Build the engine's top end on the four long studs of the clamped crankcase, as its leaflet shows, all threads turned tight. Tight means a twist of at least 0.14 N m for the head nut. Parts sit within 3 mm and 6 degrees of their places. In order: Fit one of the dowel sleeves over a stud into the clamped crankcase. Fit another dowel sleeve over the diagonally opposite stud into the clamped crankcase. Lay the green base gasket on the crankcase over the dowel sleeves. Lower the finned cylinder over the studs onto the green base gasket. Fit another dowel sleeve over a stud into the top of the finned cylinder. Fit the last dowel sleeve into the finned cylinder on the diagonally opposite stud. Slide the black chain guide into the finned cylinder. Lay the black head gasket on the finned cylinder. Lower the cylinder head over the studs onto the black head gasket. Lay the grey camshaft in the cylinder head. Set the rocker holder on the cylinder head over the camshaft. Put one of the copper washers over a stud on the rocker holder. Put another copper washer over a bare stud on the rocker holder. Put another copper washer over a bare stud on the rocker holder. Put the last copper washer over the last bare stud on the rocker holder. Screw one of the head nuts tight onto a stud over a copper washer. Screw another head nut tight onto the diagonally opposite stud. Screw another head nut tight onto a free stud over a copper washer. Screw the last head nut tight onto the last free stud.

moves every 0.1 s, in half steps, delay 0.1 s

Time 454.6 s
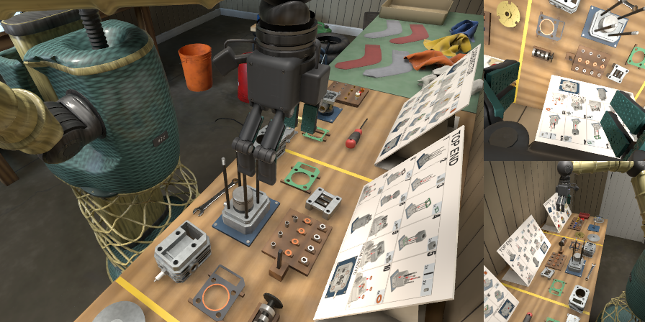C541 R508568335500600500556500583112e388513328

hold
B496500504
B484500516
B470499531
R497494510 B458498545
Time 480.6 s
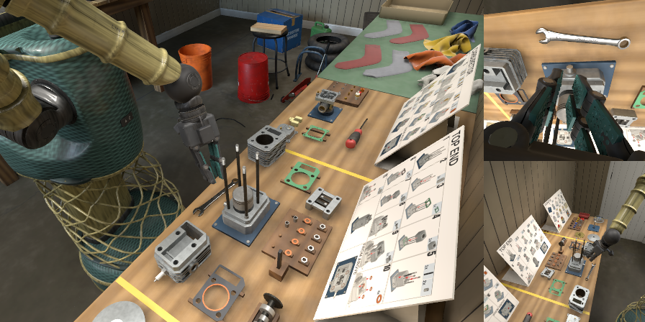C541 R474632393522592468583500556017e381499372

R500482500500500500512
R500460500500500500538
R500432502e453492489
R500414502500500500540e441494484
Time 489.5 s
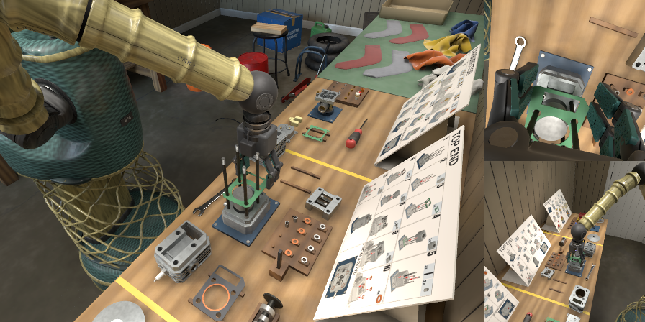C541 R502637394499600500583501445076e404514364

R500542500e520514498
R500524500e512508499
R498510500e504504500
R498506500e500502500
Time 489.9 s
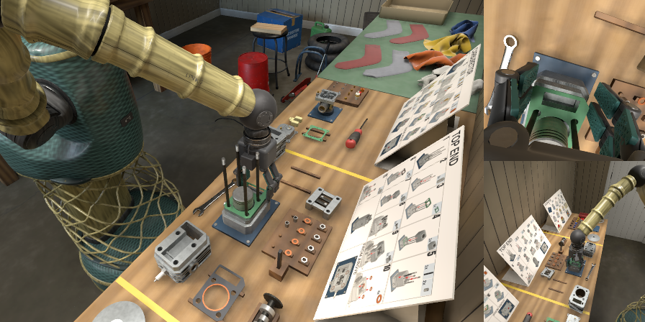C541 R502645393500600500583500445076e409517364

R500502500e502502500
R504500502e504500502
R500500504e502500502
R496500504e498498500
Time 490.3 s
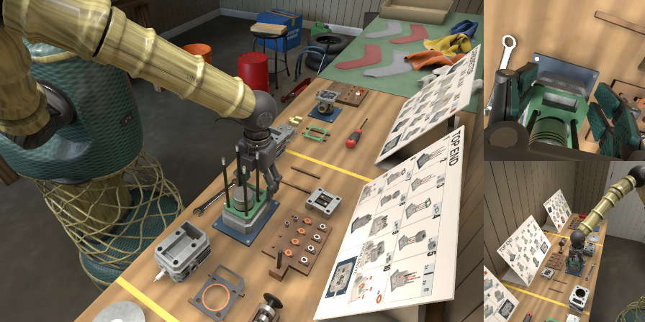C541 R502646393500600500583500445076e409517364

R498500500e500500498
R502502496e502502498
R502502500e502502500
R499502506e502500502
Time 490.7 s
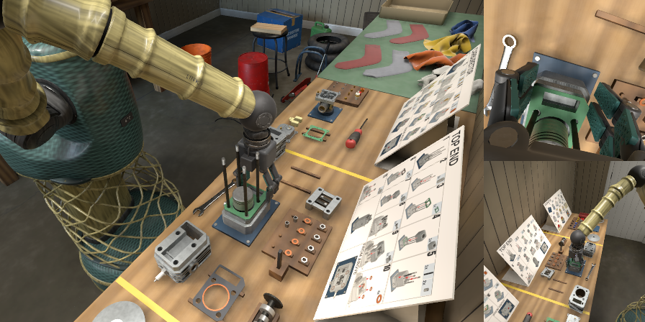C541 R502646393499600500583501444076e409517364

R500502504
R500502500
hold
hold
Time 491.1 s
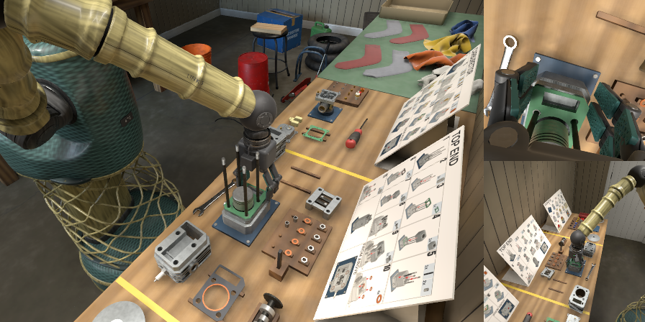C541 R502646394499600500583501445076e409517364

R500500500
R500498500
R500498498
hold
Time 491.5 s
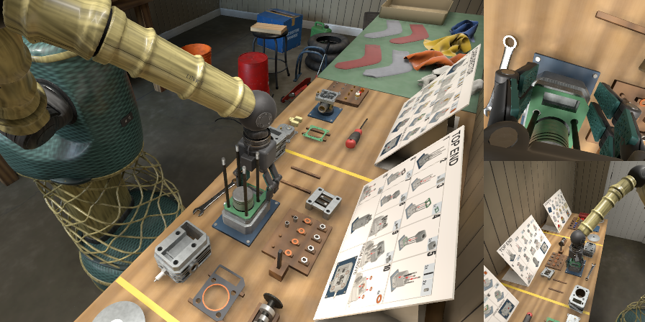C541 R502646393500600500583500445076e409517364

R500500502
R502502504
R498500502
R496500500
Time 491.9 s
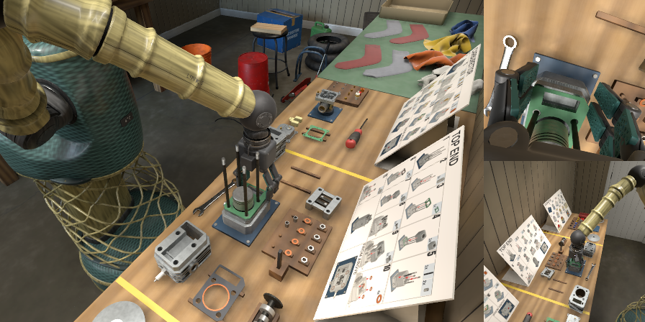C541 R502646394500600500583500445076e409517364

R500502498
R504502500
R502502502
R498500504
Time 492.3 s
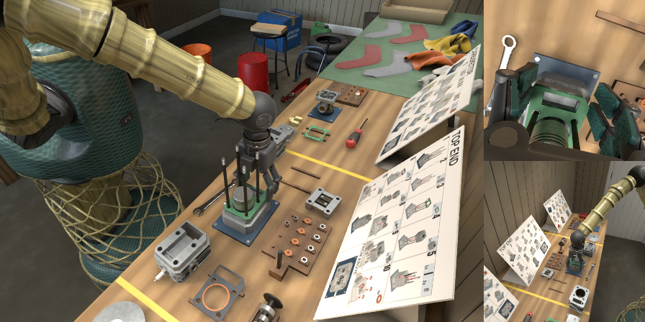C541 R502646393500600500583501444076e409517364

R498500502
R500500500
hold
R500500500
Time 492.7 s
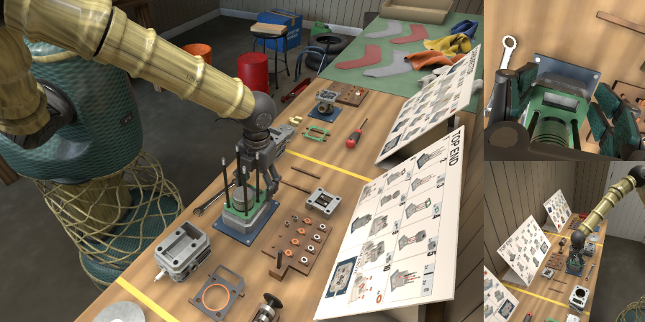C541 R502646394500600500583500445076e409517364

hold
R500500500
R500500500500500500511
hold
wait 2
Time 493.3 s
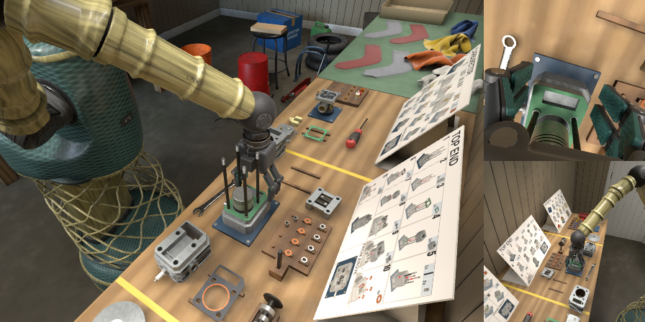C541 R502647393500600500583500445088e409517364

hold
hold
R500480500e490496497
R500456500e478488498
R500426502e466478500
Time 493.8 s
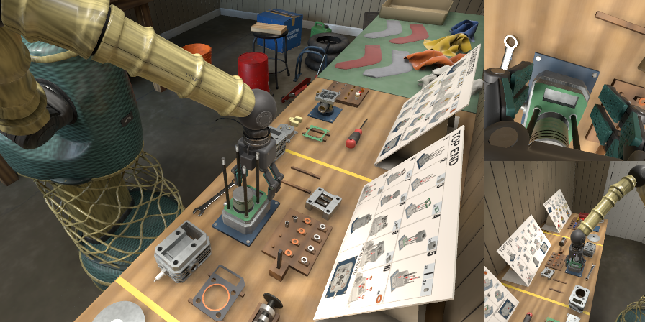C541 R502644393500600500583500445087e408517364

R500404504e457472504
R503390512498502502500e462468516
R507390529494502503506e476466536
R518412562489504509500e513464572
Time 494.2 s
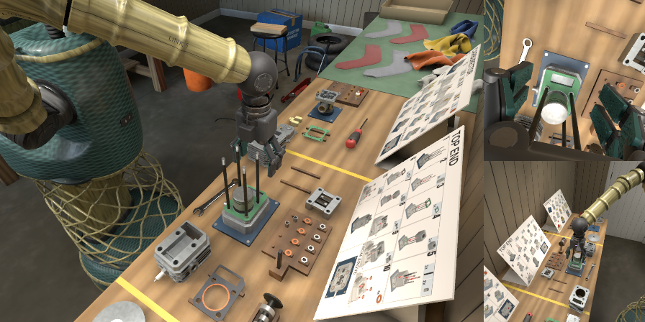C541 R502622395500600499583500444087e400511365

R527442591485506512510e546468603
R533472612480506514500e568480622
R532492616478506516505e577494629
R532500618480508516500e579504631
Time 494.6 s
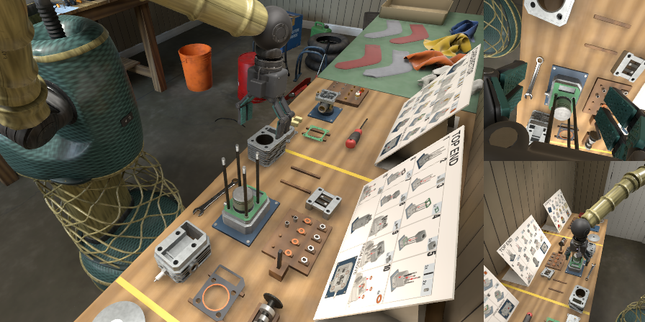C541 R508611415490599487580500441102e407504385

R534502618480508516505e577514629
R532510616480506516500e576526624
R531526608482506516500e573538616
R523560585487504513500e569548590
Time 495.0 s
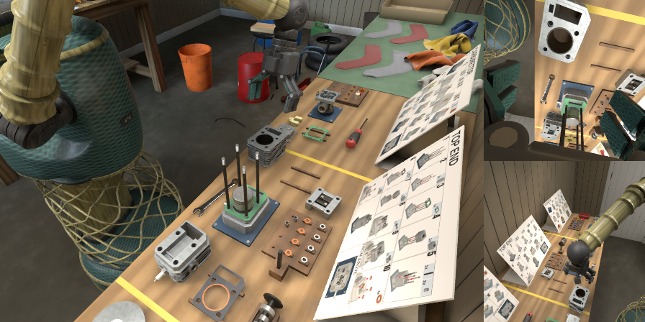C541 R515612441477594473577500436110e423507414

R516590558491502507500e562552561
R507604527496502504500e551546533
R501600506e541538512
R500576498e528528503
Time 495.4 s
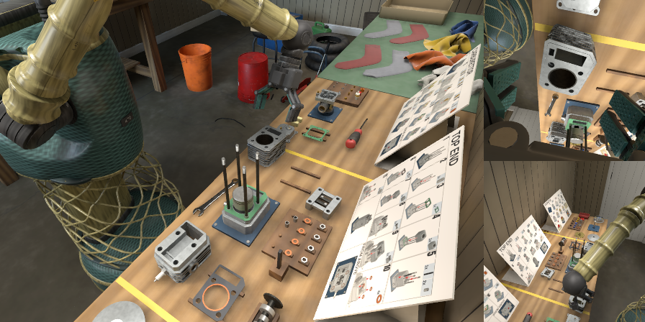C541 R518632452471590468575501434110e437518429

R500550498e516520500
R498528500e508510499
R498514500e504504498
hold
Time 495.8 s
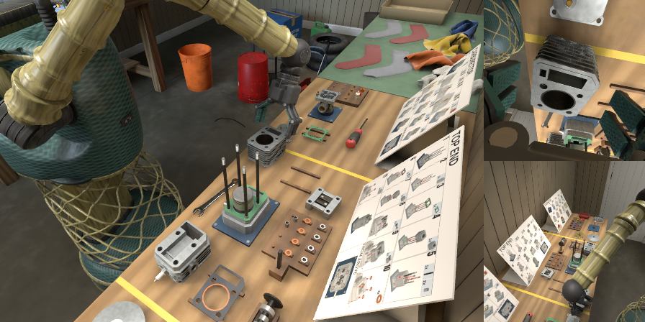C541 R517642452472590468575501434110e442523429

hold
hold
R500500502
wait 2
R493512493500500500492
R487526489
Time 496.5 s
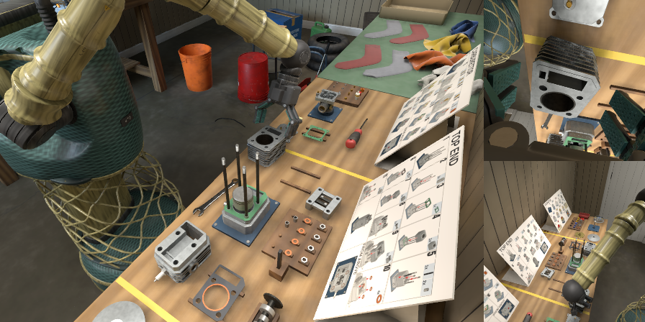C541 R517642452472591468576500434110e442523429

R487534489
R491534491
R493532493e509510493
R495528493e509510493
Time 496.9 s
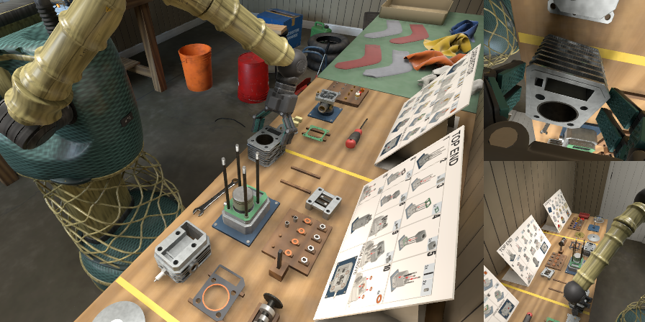C541 R515649449472590468576501434102e443524429

R496518496e504506496
hold
hold
R500498500500500500471
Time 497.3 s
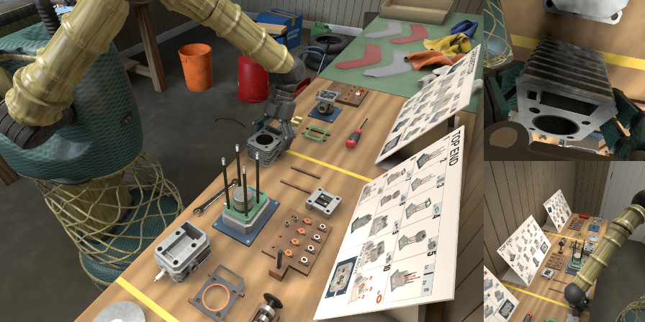C541 R514653448472590468575500434102e444526428

hold
hold
hold
hold
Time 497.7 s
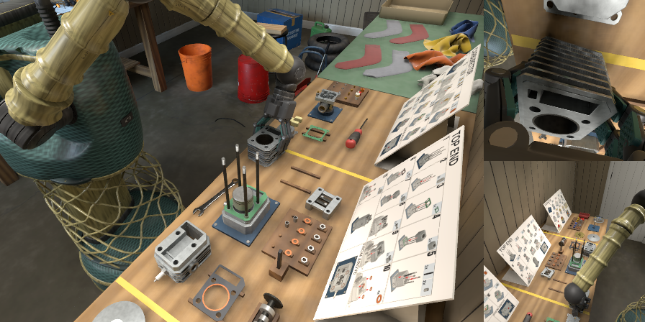C541 R514653449472591468575501434086e444526428

hold
R498480500
R498456498
R495424485500498500500e467464485
R491400471e457454471
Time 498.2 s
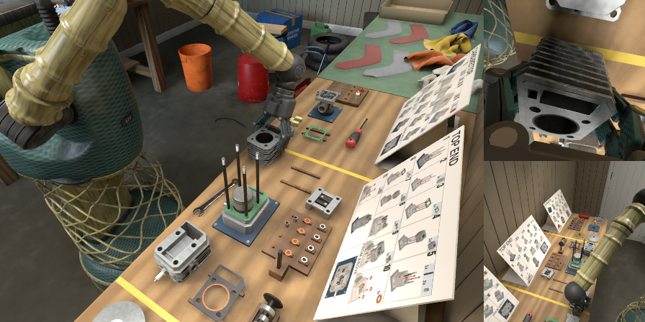C541 R514650448472591468576501435086e442523428

R487398450498498500500e450450463
R482406436498498500500
R479410431500496502500
R479410431500496502500e446462456
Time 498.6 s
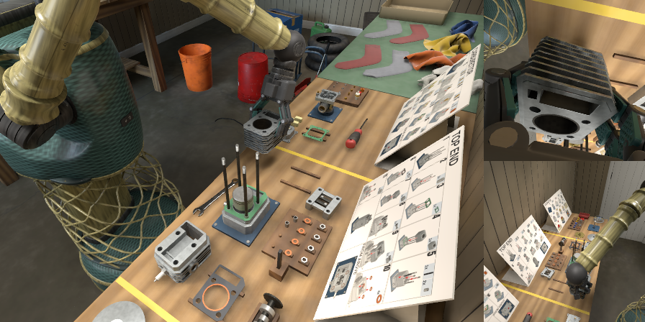C541 R511630438473591468577500436086e431513420

R479410429e444466454
R479412429498498502500e446468458
R479410429498496502500e446468460
R479410431498496500500e444470462
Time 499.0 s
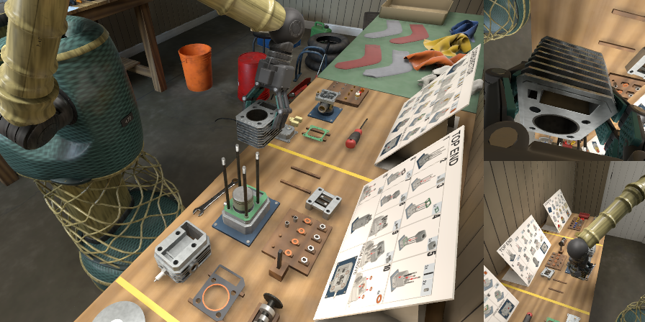C541 R507612422474591467579501438086e419505409

R477414429498496500500e446476462
R476422423498496502500e448480460
R473442413500496502500e452486455
R472462405500496502500e455492451
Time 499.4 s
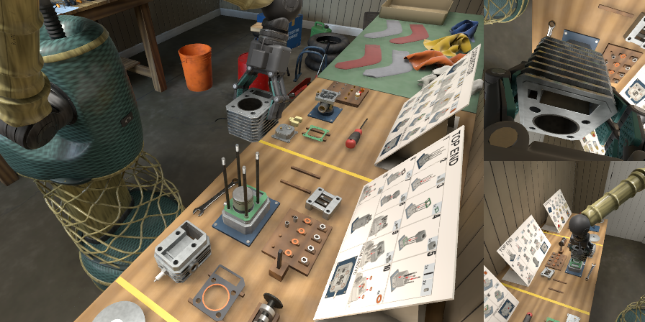C541 R502595406475591466581501441086e407499400

R473482411498496502500e465498454
R479496429498496500500e476500461
R488508461
R495514487
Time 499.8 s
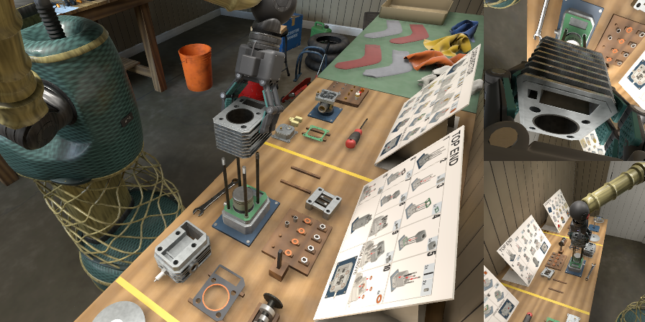C541 R497591387476591466583501444086e398498388

R502512502
R502504504498500502500
hold
hold
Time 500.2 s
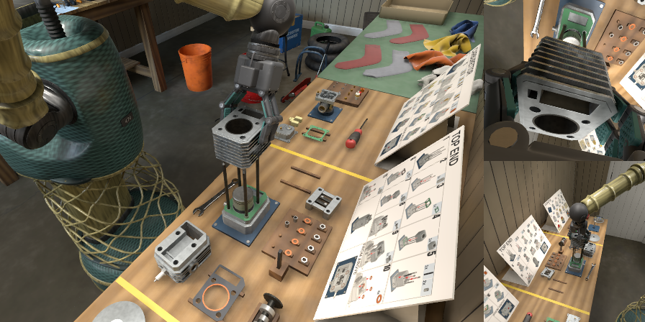C541 R496595385476591466583501444086e399499388

hold
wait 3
R500492504
hold
hold
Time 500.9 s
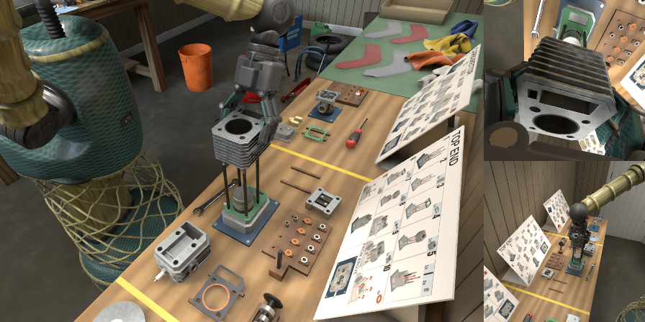C541 R496595385476591466583501444086e399499388

hold
R500494502
R498500502
R498504500498500502500
R500504500
R500504502
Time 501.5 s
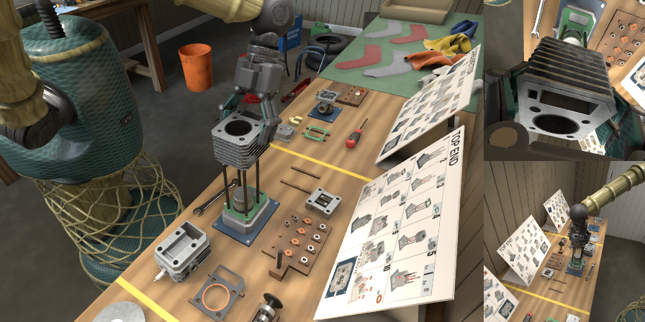C541 R496596385475591465583501444086e399499388

R500504504
hold
R500496502
hold
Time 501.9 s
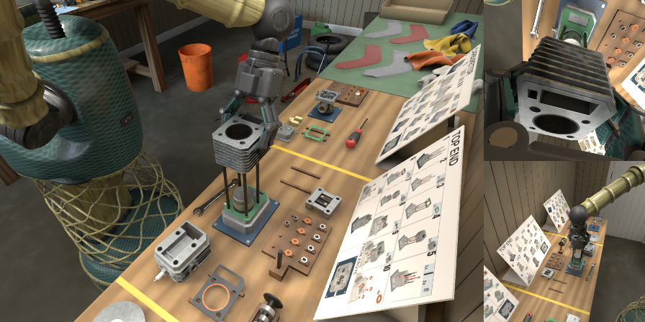C541 R496598385475590465583501444086e400499388

hold
R500508502e505506492
R500526502
R500544502
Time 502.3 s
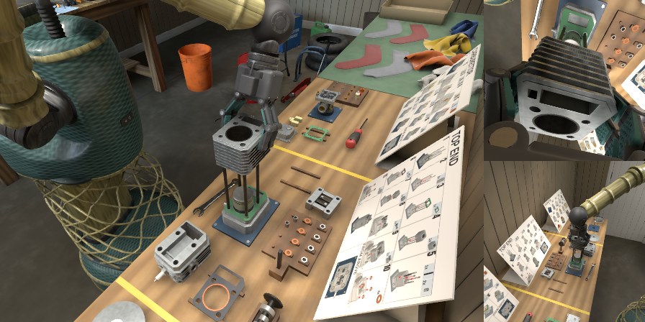C541 R496600385475590465583501444086e401500387

R500548502
R498550504e521514494
R500552502
R500552502
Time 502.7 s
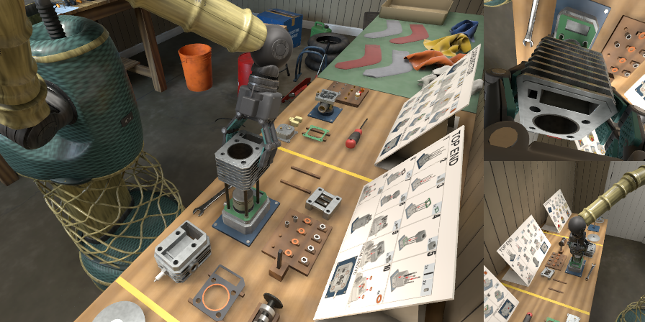C541 R496613385475590465583501444086e405503386

R500552502e524514496
R500552502e525516494
R500550502e524516498
R500550502e526516501
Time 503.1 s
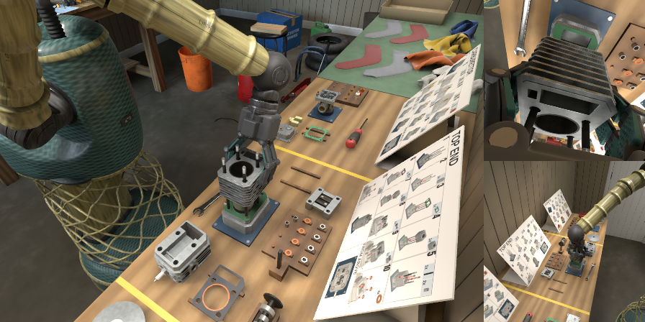C541 R496626385475590465583501444086e411506385

R500546502e524516500
R498534502
R500520502
R500510504
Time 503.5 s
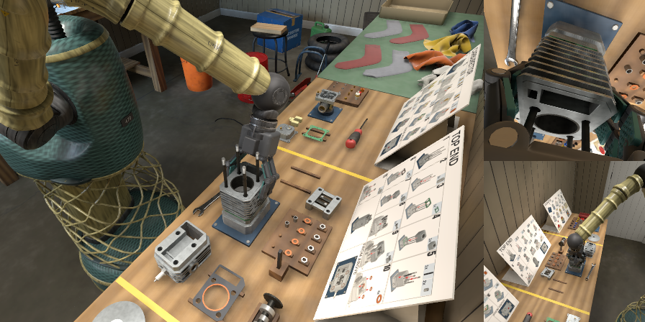C541 R496637385475590465583501444086e416510385

R500508504
hold
hold
R498498502
R498492502
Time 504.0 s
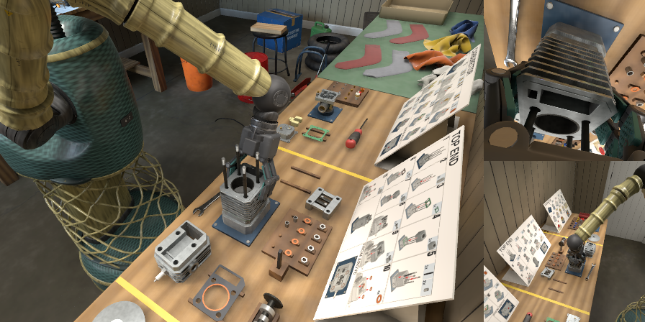C541 R496637385475590465583502444086e418511386

R498492500
R498494500
hold
R500494502
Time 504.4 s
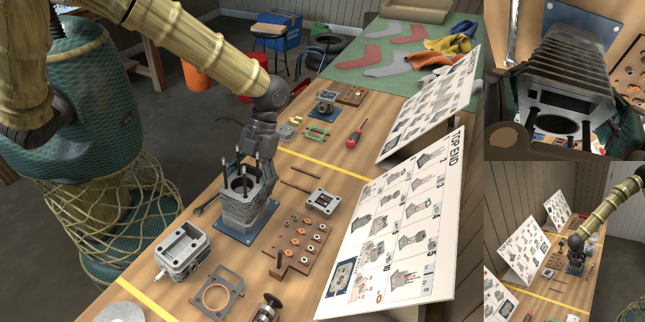C541 R496637385475590465583501444086e417511386

R502494504
hold
hold
R500494500
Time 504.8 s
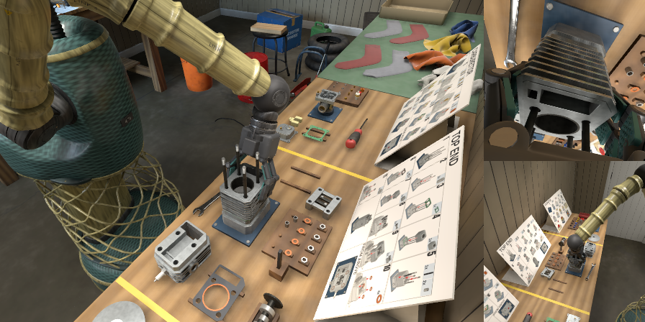C541 R496638385475590465583501444086e417511386

hold
R502494500
hold
R500494502
R498494504
R496492504
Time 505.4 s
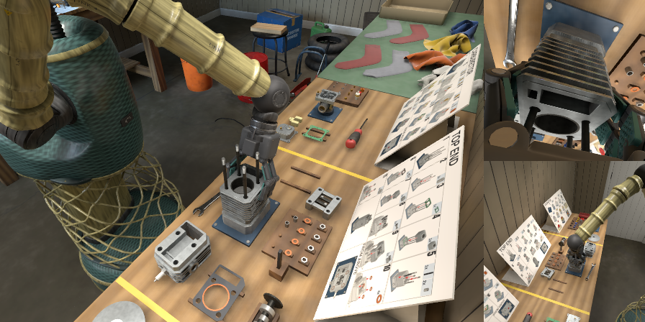C541 R496638385475590465583501444086e417511386

R498492504
R500494502
Re503504494
R500496502
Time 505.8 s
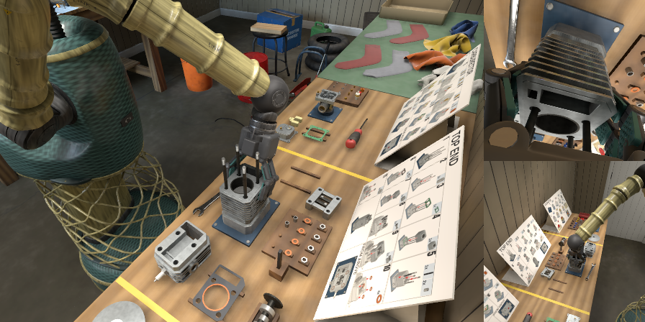C541 R496638385475590465583501444086e417511386

R500500500
R500500502
hold
hold
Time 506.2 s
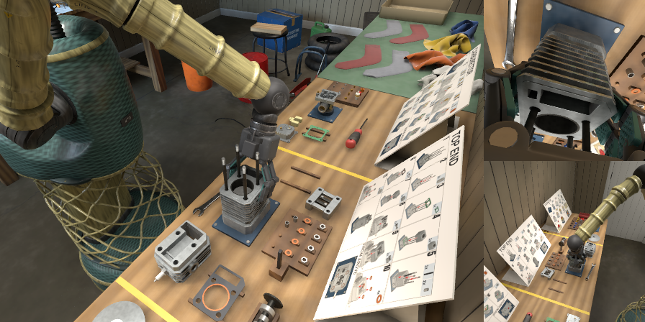C541 R496639385475591465583501444086e418511385

R500494502
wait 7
R500498502500500500512
hold
hold
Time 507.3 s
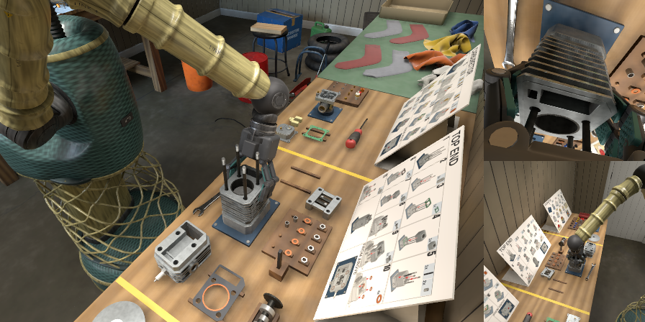C541 R496639385476591465583501444086e418511385

hold
hold
hold
R498498500
R498482500
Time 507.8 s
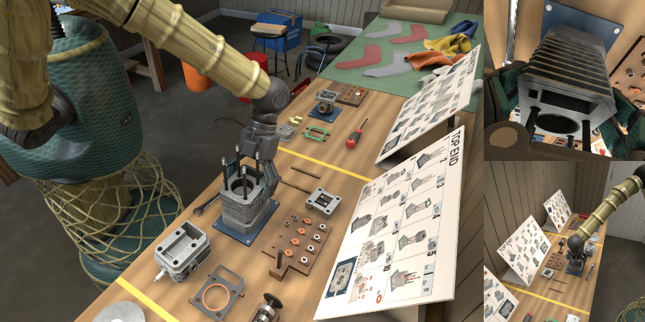C541 R496639385475591465583501444099e418511385

R500460500
R500428500e466476500
R500402500e454470499
R500386500e447468503
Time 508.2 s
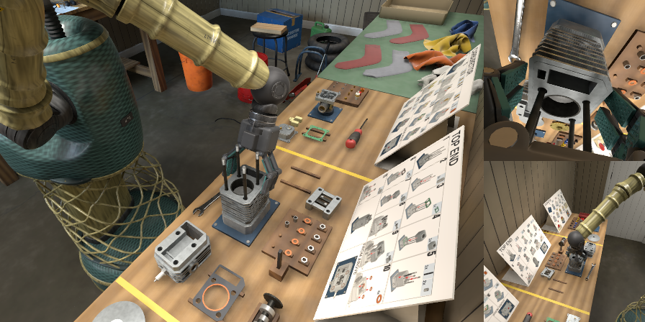C541 R496630385475591465583501444099e413508386

R498380500500500500497e449468507
R502376498e451470505
R507380495502498498479e458478498
R531400475515496491500e465498466
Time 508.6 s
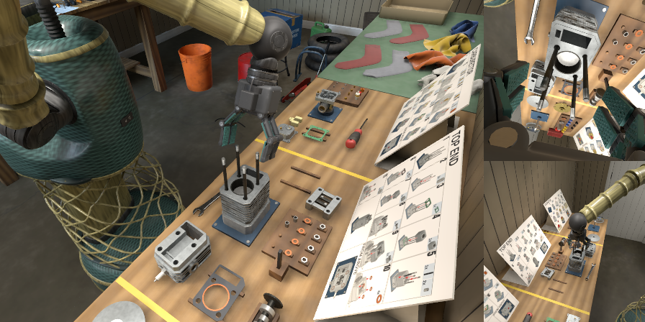C541 R496604385476591465583500444096e402501386

R555424453528492485462e477520431
R573466437534490479500e494544405
R579508434539488476470
R566554444532490479500
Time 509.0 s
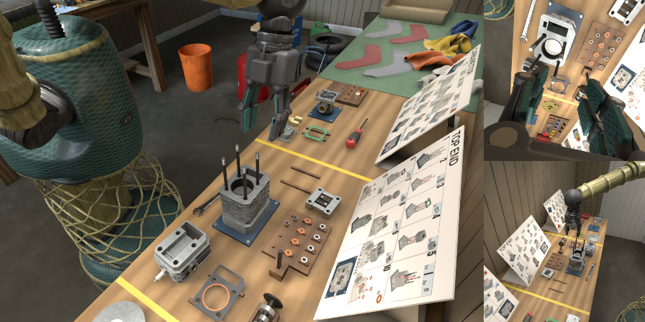C541 R507587376488597481586501449046e397504373

R548590459524494484500e520562424
R526614481513496491500e524554444
R509624493e524540466
R502626502e528534479
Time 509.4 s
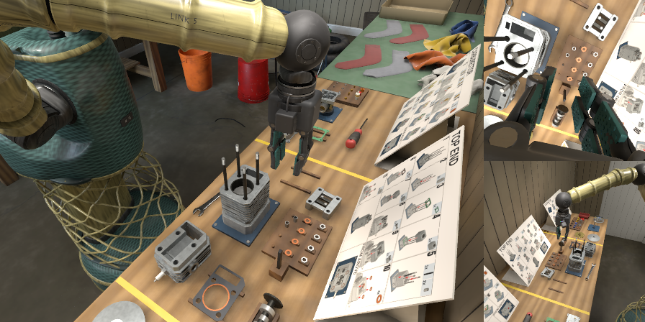C541 R518604367499600500589501454034e402517357

R500624502e530534483
R500622500e532536485
R498610500e531534487
R498584502e525526491
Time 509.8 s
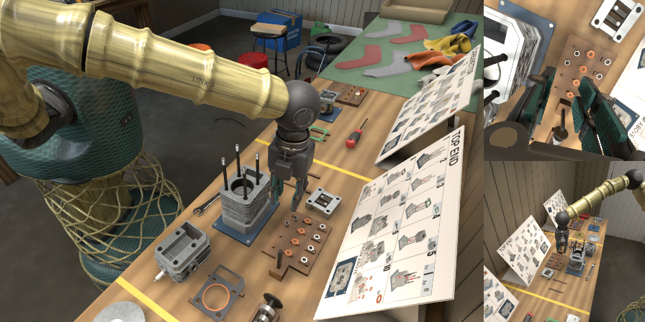C541 R518631367499600500589501454034e409525353

R500556502e519520496
R500532500
R500518500
hold
